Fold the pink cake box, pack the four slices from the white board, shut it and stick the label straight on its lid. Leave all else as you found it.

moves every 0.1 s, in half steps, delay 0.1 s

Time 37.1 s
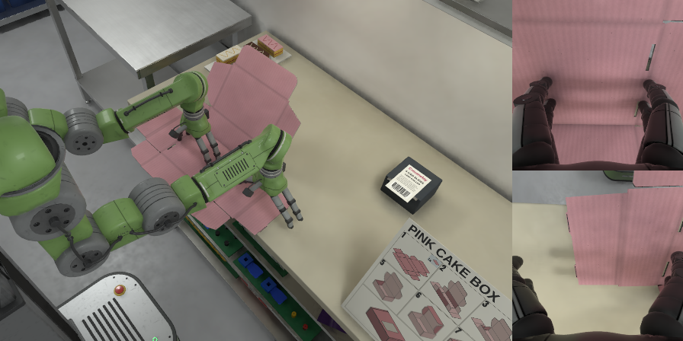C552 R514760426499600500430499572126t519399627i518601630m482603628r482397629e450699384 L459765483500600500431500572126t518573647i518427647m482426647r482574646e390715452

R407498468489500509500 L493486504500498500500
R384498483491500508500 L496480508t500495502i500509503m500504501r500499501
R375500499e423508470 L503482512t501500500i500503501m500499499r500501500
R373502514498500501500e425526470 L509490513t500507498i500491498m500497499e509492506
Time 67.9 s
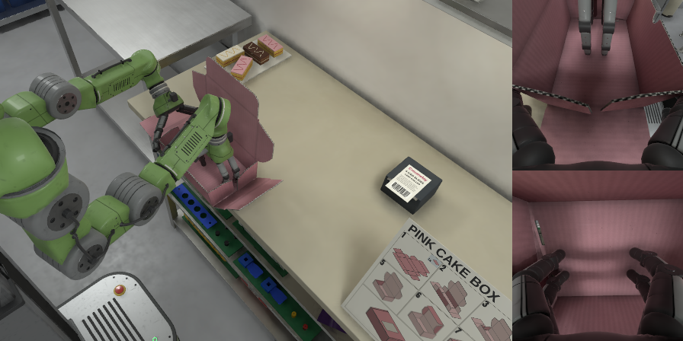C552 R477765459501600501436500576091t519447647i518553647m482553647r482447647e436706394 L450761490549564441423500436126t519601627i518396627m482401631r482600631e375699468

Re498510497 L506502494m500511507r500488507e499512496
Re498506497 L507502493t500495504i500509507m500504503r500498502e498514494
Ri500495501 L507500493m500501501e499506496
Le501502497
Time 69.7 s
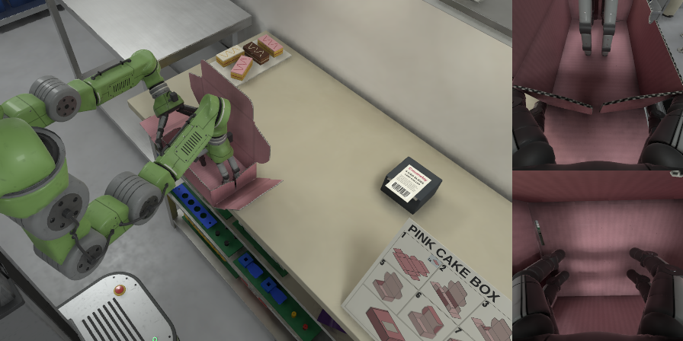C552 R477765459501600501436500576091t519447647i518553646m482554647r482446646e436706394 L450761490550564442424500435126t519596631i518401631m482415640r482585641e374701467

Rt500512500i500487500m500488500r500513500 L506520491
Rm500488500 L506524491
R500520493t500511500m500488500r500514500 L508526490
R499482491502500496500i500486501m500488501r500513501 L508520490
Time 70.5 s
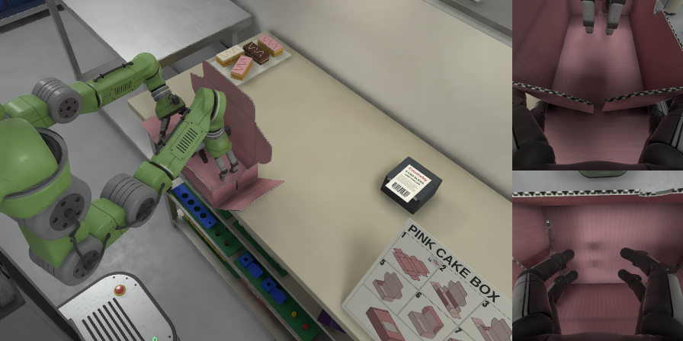C552 R477750458507600506436500577063t519461646i518540646m482539647r482461647e432702389 L451763490550564442424502436126t519596631i518401631m482416641r482586640e374704467

R517398472510500486500t500502500i500498500m500498500r500501500
R538418449510500486500t500507499i500492499m500492499r500508499
R554436426512500485500t500498501i500505501m500506501r500494501
R564450408512500485500
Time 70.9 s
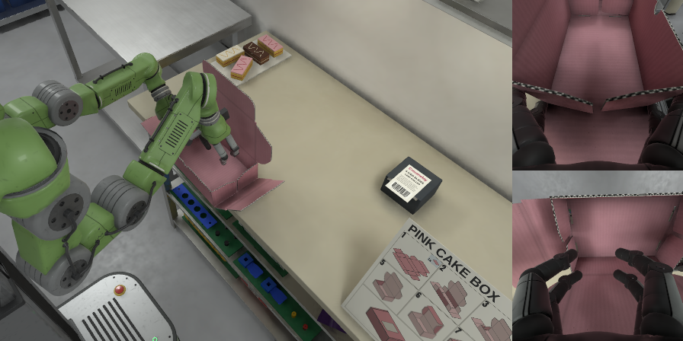C552 R482731451517597515436500577052t519465646i518533646m482532646r482468646e430699382 L451763490550564442424502436126t519596631i518401631m482415641r482586640e374704467

R569458402510500486500
R575474400506500491500t500499500m500502500
R579488402
R581498401498500501500
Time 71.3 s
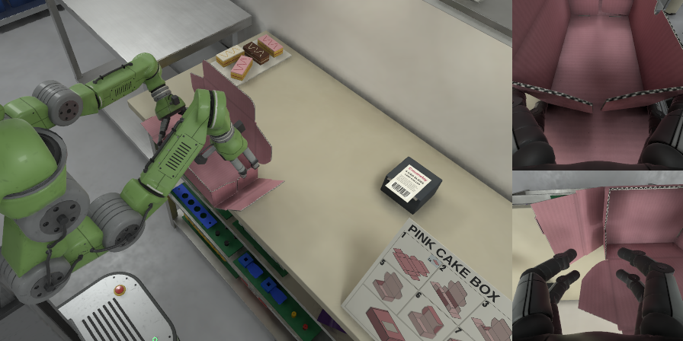C552 R497724432525594522436499577058t519463647i518537647m482537647r482463647e431701373 L451763490550564442424502436126t519596631i518401631m482415641r482586641e374704467

R582502403495500503500
R581506401495502503500
R579508405495502503500
R566518418492500505500
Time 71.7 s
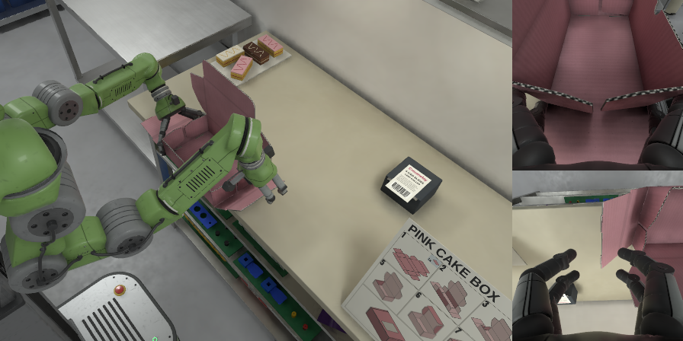C552 R513725412522595520436499577058t519463647i518537647m482537647r482463647e439699370 L451763490550564442424502436126t519596631i518401631m482415641r482586641e374704467

R550536438489500509500
R528562470484500515500
R511586495480502520500
R499596510478500524500
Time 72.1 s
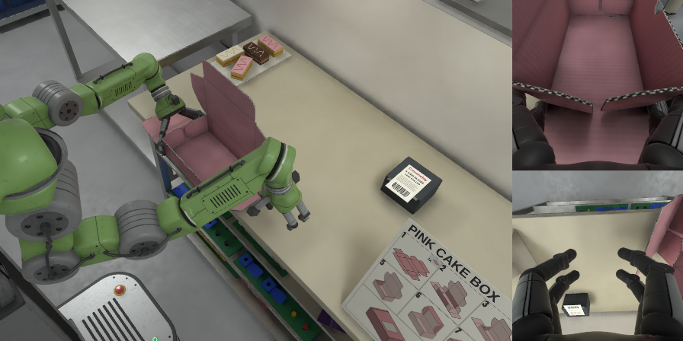C552 R522734402513598512436499577058t519463647i518537647m482537647r482463647e447699371 L451763490550564442424502435126t519596631i518401631m482415641r482586641e374704467

R496592512481500522500
R496558508487500513500
R497524502
Re507524503
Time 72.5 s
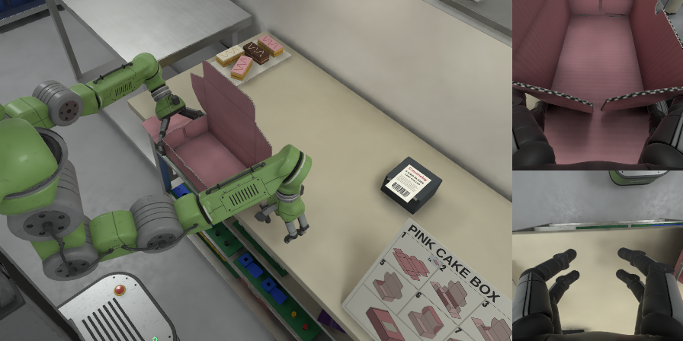C552 R522749403500600500436500577058t519463647i518537647m482537647r482463647e451700374 L451764490550564442424502436126t519596631i518401631m482415641r482586640e374704466

Re507522503
Re507518503
Re507514503
R500500500
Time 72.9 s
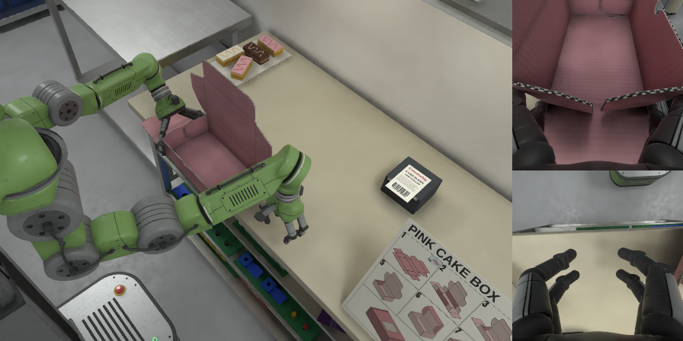C552 R521749403500600500436500577058t519463647i518537647m482537647r482463647e451702374 L451763490550564442424502436126t519596631i518401631m482415641r482586640e374704467

Re507512503
R498498504
R489488519
R477478534
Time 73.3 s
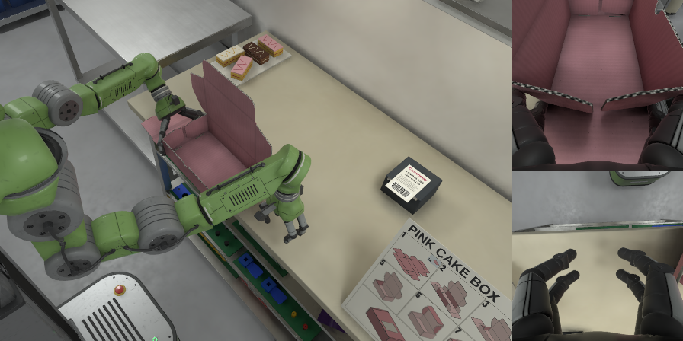C552 R521749404500600500436500577058t519463647i518537647m482537647r482463647e451702375 L451763490550564442424502435126t519596631i518401631m482415641r482586640e374704467

R470470541e490486514
R468468543e490488514
R465474545
R460482548502500499500
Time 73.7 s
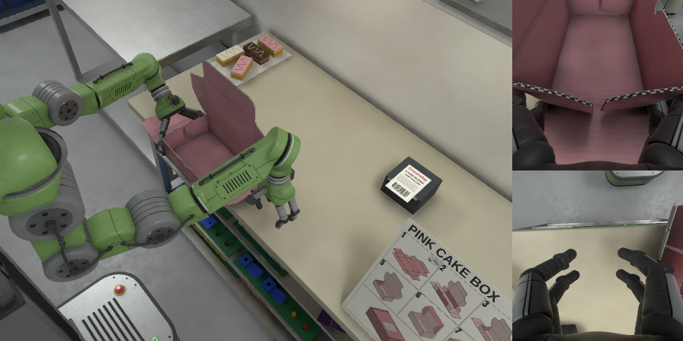C552 R514742413501600500436500577058t519463647i518537647m482537647r482463647e448699378 L451763490550564442424502436126t519596631i518401631m482415641r482586640e374704467

R455492551505500497500
R451496554507500496500
R453494555507500496500
R448498563504500495500i500507500m500506500
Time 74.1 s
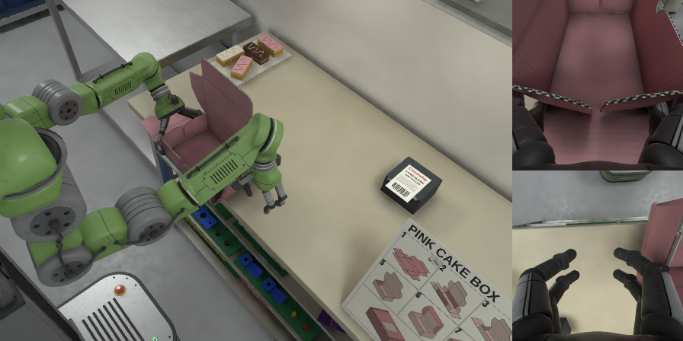C552 R507739421503600506436497577050t519463647i518528647m482529647r482463647e443699378 L450764490550565442423502436126t518598629i518398628m482413640r482586640e374704467

R446502567i500512500m500511500
R455496556496500493500i500510499m500509499 Lm500511505r500485507
R459502546i500508499m500507499 Lt500499501i500508507m500510505r500483508
R463512541496500501500i500506499m500505500 Li500509507
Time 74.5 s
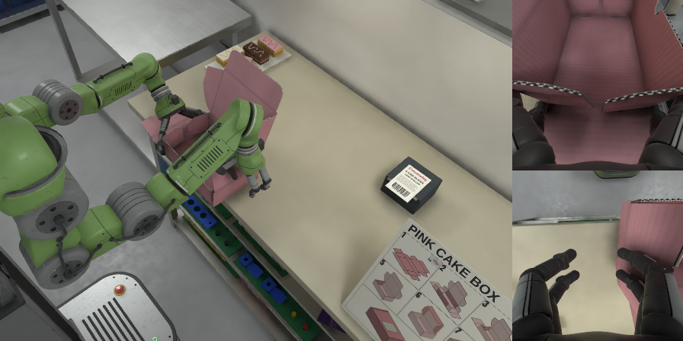C552 R497739433505600505436500577057t519463647i518536646m482536646r482463647e439699381 L451764490551564442424502435126t519597630i518397628m482415640r482588639e374704467

R468522538496500505500m500506500
R476526533494500506500i500507500
R482534527496500505500
R485540522i500509501m500507501
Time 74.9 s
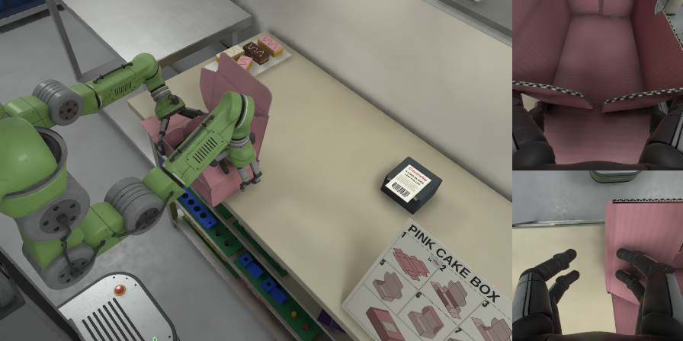C552 R492744440502600502436500577056t519463647i518535645m482537646r482463647e438699385 L451764490551564442424502436126t519597630i518398629m482415640r482588640e374704467

R484540523507500493500i500509502
R483536525516500480500m500500501
R489530519527500468500m500496500
R498524511533500459500i500500501
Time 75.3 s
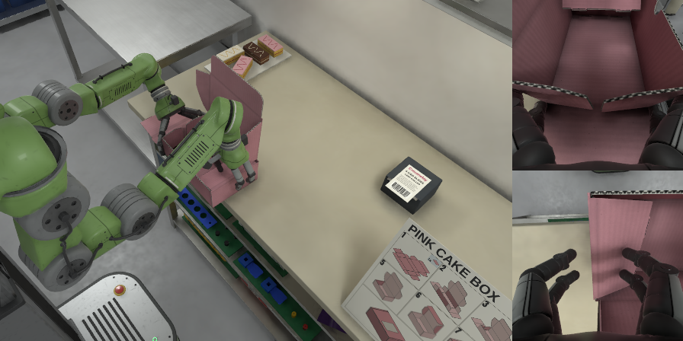C552 R489750445513598512436499577065t519463647i518544647m482541647r482463647e432707381 L451764490551564442424502435126t519597630i518399630m482414640r482588640e374704467

R505522504539500453500i500498501 Li500506505
R510520501541500449500i500496500m500498500
R513520498543500445500i500494500
R512518497541500449500i500492500
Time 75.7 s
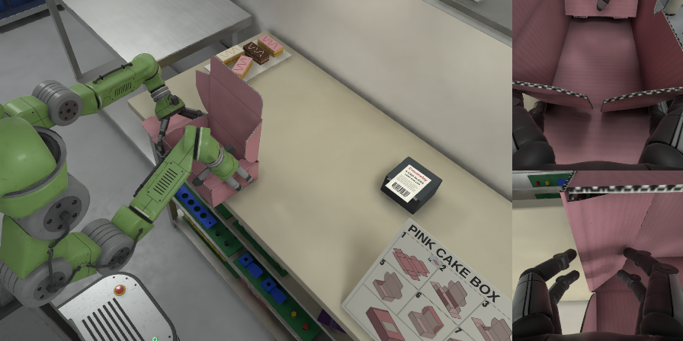C552 R491753447543582537436499577065t519463647i518544647m482537646r482463647e418720365 L451764490551564442424502435126t519597630i518399629m482414640r482587640e374704467

R508512495527500465500i500492500e455536443 Le504500502
Ri500492500
Ri500492499
R504502499i500491499
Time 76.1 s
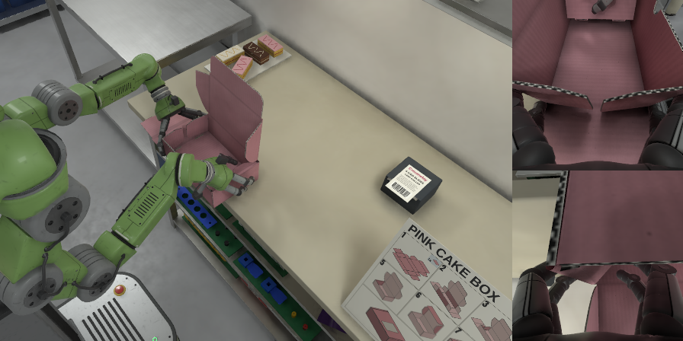C552 R492754447554570546436499577062t519463647i518540647m482537647r482463647e412724358 L451764489551564442424502435126t519597631i518399629m482414640r482587640e374704467

R503504498t500503500i500498499m500497500r500503500e498486497 Le506490506
R508508490t500508500i500501500m500492500r500509500e497488495
R513512484t500512500m500488500r500512500
R510514486t500512500m500488500r500512500
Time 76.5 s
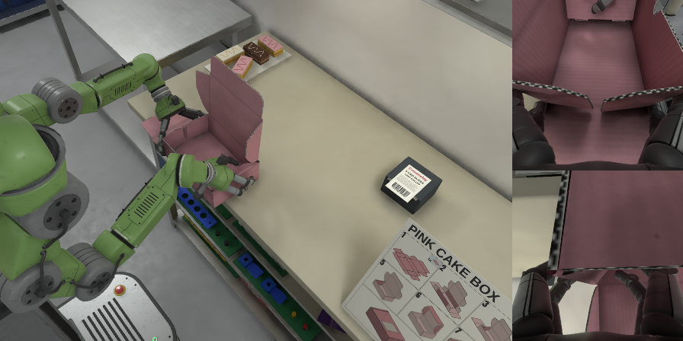C552 R493756446555570546436499577057t519470647i518542647m482531647r482469647e412723357 L451764489551564442424502435126t519597631i518399629m482414640r482587640e375702467

Rt500511500i500499500m500488500r500512500
Rt500503498i500490499m500495498r500506498
Rt500508496i500478497m500485494r500515494
Rt500515493i500466492m500473488r500524488
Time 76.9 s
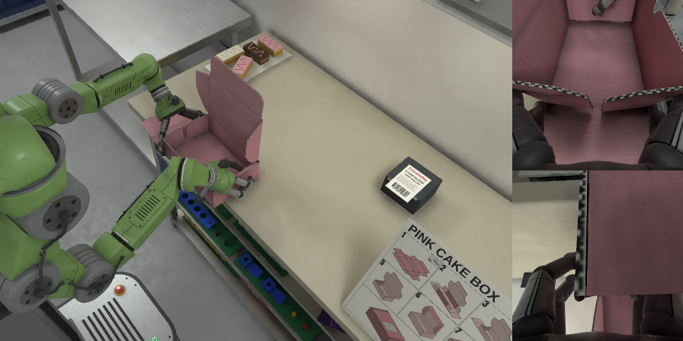C552 R494756446555570546436499577043t519479645i518538646m482522645r482481645e412723357 L451764489551564442424502435126t519596631i518399630m482414640r482587640e374702467

Rt500517493i500466490m500473487r500524488
Rt500516494i500471489m500473488r500523489
Rt500511497i500481494m500479492r500520492
Ri500482495m500480493r500519493
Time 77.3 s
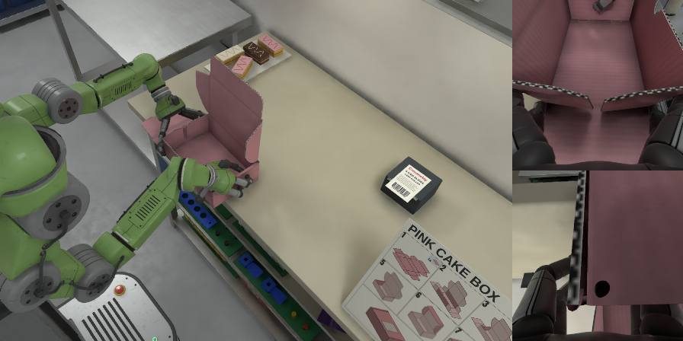C552 R494757446555570546436499577018t519488643i518522644m482514643r482488642e412723357 L451764489550564442424502435126t519597631i518399630m482414640r482587640e374702467

Rt500509497i500484496m500482493r500517494
Rt500507497i500487496m500485494r500514494
Rt500504498i500491497m500488495r500510496
Rt500501499i500495498m500492497r500507497
R502500499t500500501i500497499m500494498r500504498
Rt500499501i500499500m500496499r500503499 L498510494i500505504m500508504r500488506
L498502497i500502501m500503501r500496502
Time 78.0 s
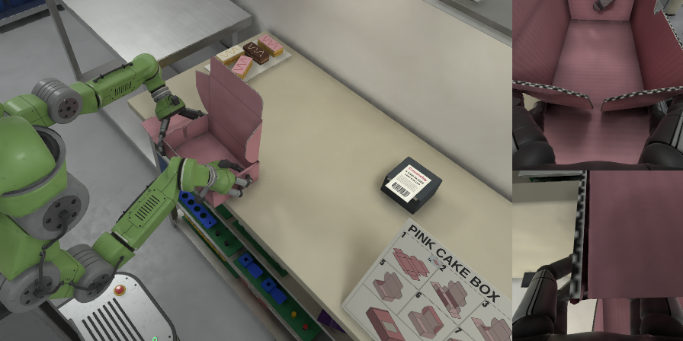C552 R494756445555569546436500577021t519487644i518524645m482515644r482487644e412723357 L451764489551564442424502435126t519597631i518399630m482414640r482587640e375702467

Ri500499500m500496499r500503499e500498500 L496494498t500501500i500499500m500499500r500501500e501504502
Rt500499500i500499500m500497499r500502500 L497486499t500502499m500499499r500502499e500502500
Ri500501500m500498500 L498480501t500503497i500499499m500498498r500503498e500500500
Rr500501500 L498482501t500503497m500497498r500503497e501498502
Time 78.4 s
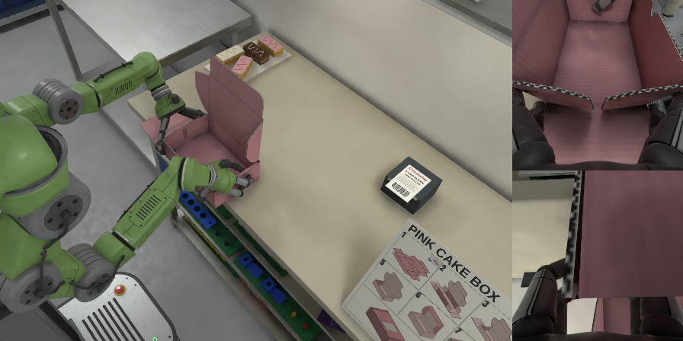C552 R494756446555570546436500577023t519485645i518525645m482515645r482486644e412723357 L451761490550564441424500436126t519598630i518398629m482413639r482588639e374703467

Rr500502499 Lt500503497m500493494r500506494e501500502
Ri500498500m500496499 Lm500487491r500511491
Rt500501500r500503499 Lm500486490r500514490
Rt500504499i500493499m500493498r500507498 Lm500490493r500510493
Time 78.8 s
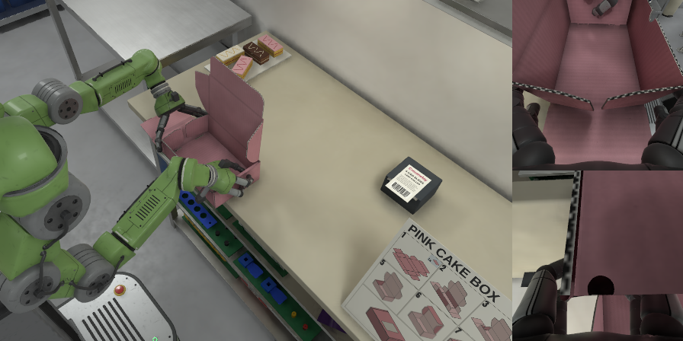C552 R494756446555569546436500577025t519485645i518526645m482515645r482486644e412723357 L451761490549564441423500436126t519601627i518399630m482401631r482598631e374703467

Ri500494499 Li500498499m500496497
Ri500495499r500506499
Rt500502500i500499500m500496499r500504500
Rt500500501i500501500m500497499r500502500 L496498498
Rt500499500i500503500m500499500r500500501
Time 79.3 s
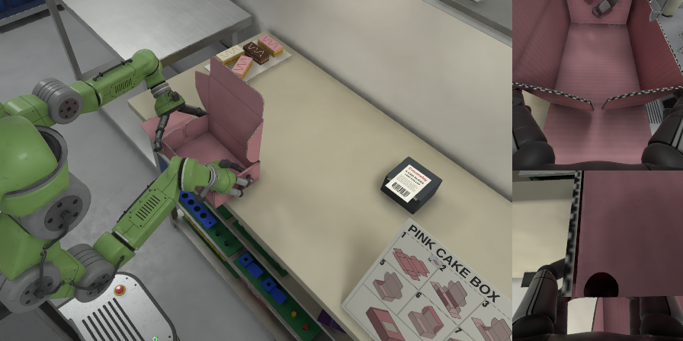C552 R494756445555569546436500577022t519486645i518524646m482515645r482487645e412723357 L451761490549564441423500436126t519601627i518397628m482398629r482603628e374703467

Rt500498500i500504500m500501500r500499500 Lr500499500
Rt500498500r500499500
Rt500499501r500499500
Rt500501500i500497500m500497499r500502499 Lr500503498
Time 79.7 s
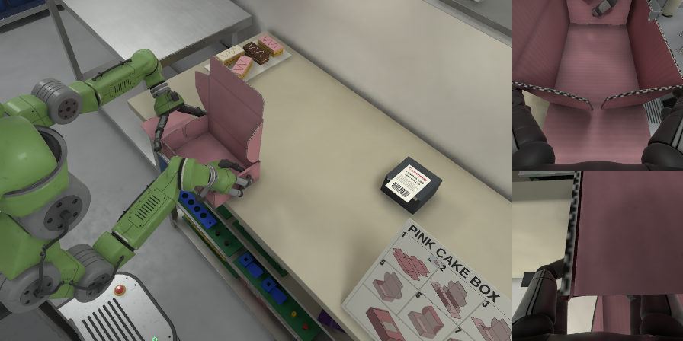C552 R494756446555570546436500577028t519484645i518528646m482517645r482485646e412723357 L451761490549564441423500436126t519601627i518397629m482398628r482599631e374703467

Rt500505499i500493499m500493498r500507498
Rt500510496i500484496m500484494r500515494 Lr500503498
Rt500518492i500473490m500474488r500526487
Rt500519490i500473488m500471484r500528484
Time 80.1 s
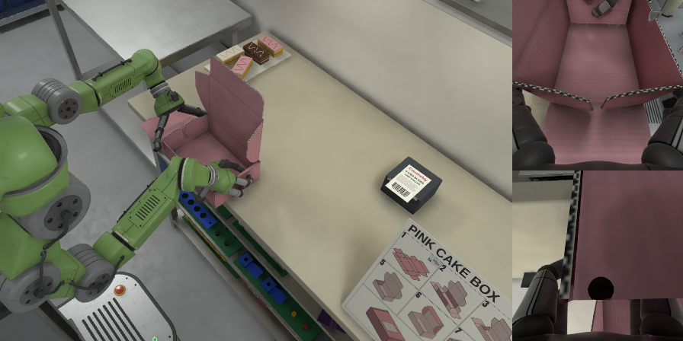C552 R494756446555570546436500577020t519487645i518523645m482514645r482487645e412723357 L451761490549564441423500436126t519601627i518397629m482398628r482603628e374703467

Ri500474490
Ri500475490m500472485r500527485
hold
Ri500476490
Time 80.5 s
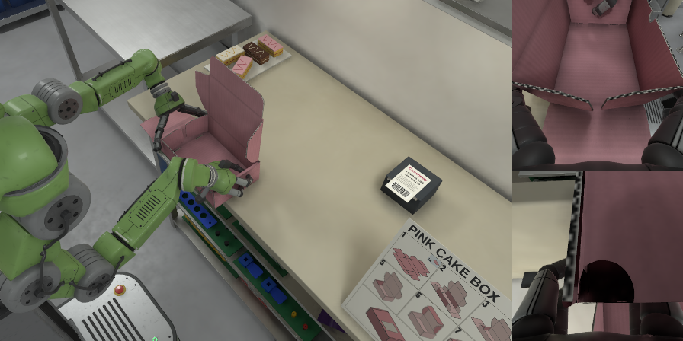C552 R494756445555570546436500577018t519488644i518522644m482513644r482488644e411723357 L451761490549564441423500436126t519601627i518397629m482398628r482603628e374703467

hold
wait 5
R499498498
hold
hold
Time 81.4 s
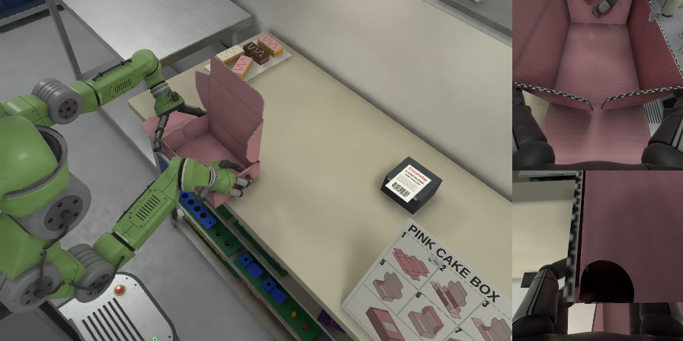C552 R494756445555570546436500577017t519488644i518522644m482513644r482488644e411723357 L451761490549564441423500436126t519601627i518397629m482398628r482603628e374703467

R498500497t500515492i500479492m500475487r500524487
R498504497t500512494i500483494m500479490r500520490
R499506498t500510496i500486496m500482492r500517492
R499510498t500508497i500489497m500484494r500515494
R499512498t500507497i500490497m500485494r500513494 L499498498
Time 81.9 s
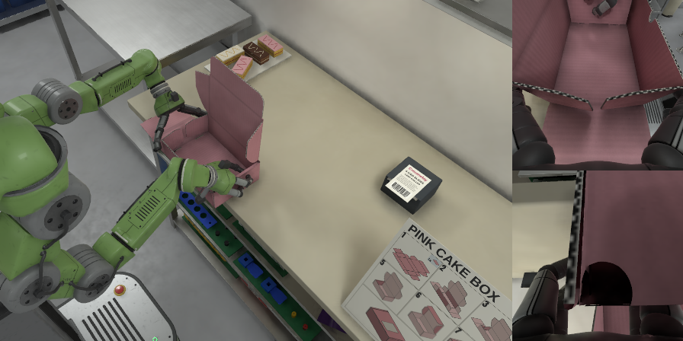C552 R494757445555569547436500577018t519488645i518522645m482514644r482488644e411723357 L451760490549564441423500436126t519601627i518397629m482398628r482603628e374703467

R499516498i500492498m500487495r500512495
R499522498t500506497i500493498
R499530498m500488495r500512495
R498536497t500506498i500494499m500488496 Li500501500
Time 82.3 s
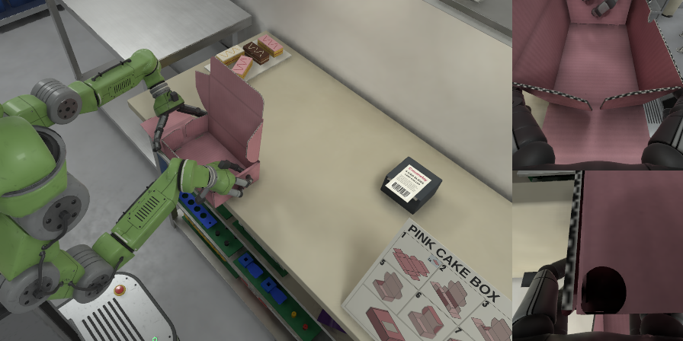C552 R494757446556568547436499577019t519487645i518522644m482514645r482487645e411723357 L450760489549564441423500436126t519601627i518397628m482398628r482603628e374703467

R498542497i500492498m500489496r500511496
R498548497
R499552496i500492498r500511496
R499554496m500490497
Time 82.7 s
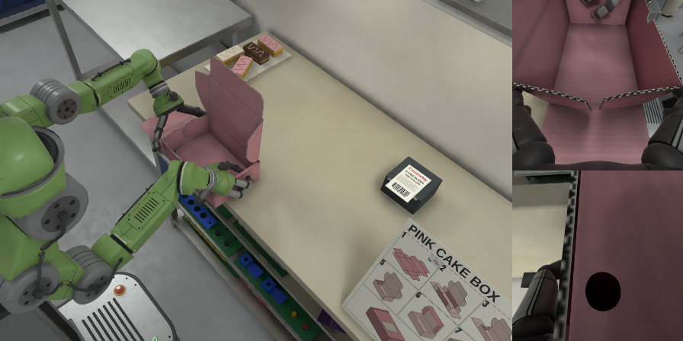C552 R494758446556567548436499577020t518486645i518522644m482514644r482486645e411724356 L450760489549564441423500436126t519601627i518399629m482398628r482603628e374703467

R499554496i500492499 Li500499499
R500550493
Li500498498
hold
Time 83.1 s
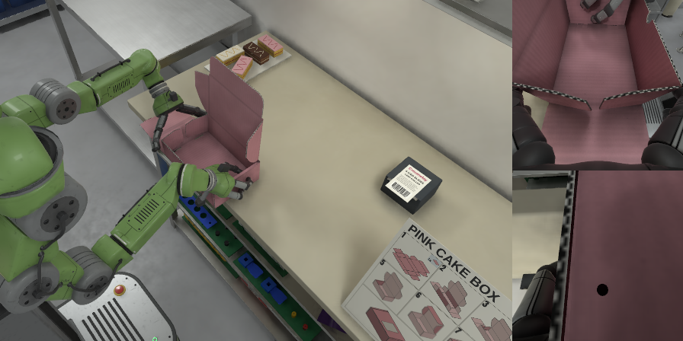C552 R494760446556568548436499577022t518486645i518524645m482515644r482486645e411724357 L450760489549564441423500436126t519601627i518399629m482398628r482603628e374703467

hold
hold
R500554493 Li500498498
R500560493
R500562493 Li500497498
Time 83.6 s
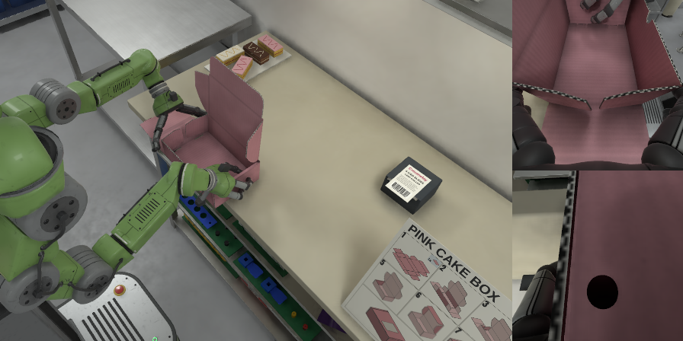C552 R494760446555568548436499577023t518485645i518524645m482516644r482486645e412724357 L450760489549564441423500436126t519601627i518399629m482398628r482603628e374703467

hold
Li500498498
hold
Li500502501
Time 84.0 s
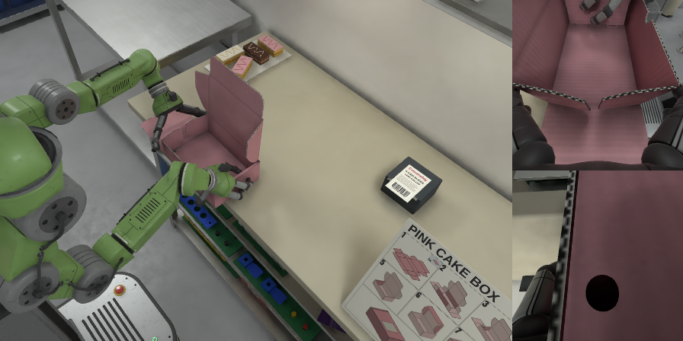C552 R494761446555569547436499577023t518485646i518524645m482516644r482485645e412724357 L450760489550564441423500436126t519601627i518398629m482398628r482603628e374703467

Li500501501
R500558493t500506498i500493499m500491498r500509497
R500552493t500502499i500498499m500497499r500503499
R500544493t500499500i500501500m500501500r500499500
R501534494t500499500i500501500
R503524493t500499500i500501500m500501500r500499500
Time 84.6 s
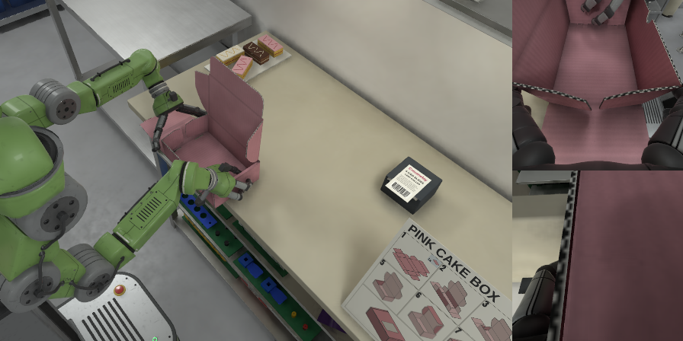C552 R493761446553572545436499576027t518484646i518526645m482518645r482483645e412724358 L450760489549564441423500436126t519601627i518397628m482398628r482603628e374703467

R504514495
R502506496m500499500
R502498496i500499500
R502490496
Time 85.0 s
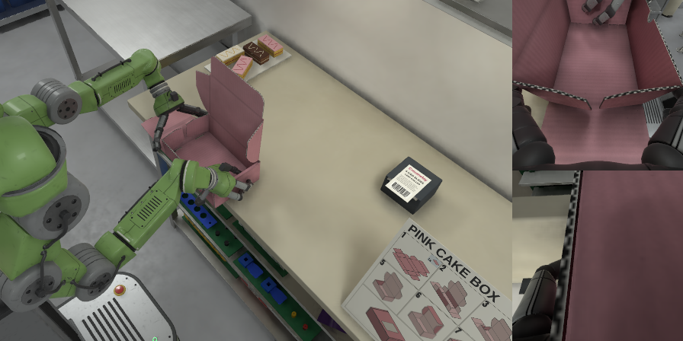C552 R494761446554572545436500577028t518483646i518527645m482519645r482483645e412724357 L450760490549564441423500436126t519601627i518397628m482398629r482603628e374703467

R501484497i500498500m500498499
R499480498i500499500
hold
R499494498
